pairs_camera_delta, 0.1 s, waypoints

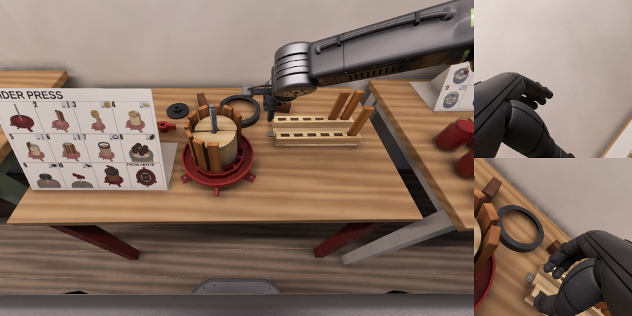R 84 -120 536, 0 58 82, 1 -82 58, 28, tips 12 19 105, 20 59 106, 5 60 105, -8 34 55, -18 33 50. L -404 -169 322, 27 0 96, -34 94 9, 81, tips 13 10 103, 18 -89 104, 3 -90 105, -11 -90 102, -24 -88 86. Base. Head 0 54. Camera 584, 0 -58 -81

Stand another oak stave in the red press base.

R: position x=+51 y=-22 z=+21 rotation rx=-0.2 ry=+0.1 rz=-0.1 grip=+1 thumb thumb_x=+0 thumb_y=+0 thumb_z=+0 middle middle_x=+0 middle_y=-1 middle_z=+0 ring ring_x=+0 ring_y=+0 ring_z=+0 little little_x=+1 little_y=+0 little_z=-1 | L: position x=-1 y=+0 z=+0 rotation rx=-0.3 ry=+0.1 rz=-0.2 | base forward=+0 left=+0 turn_left=+0.0 | head pan=+0.7 tilt=-0.2
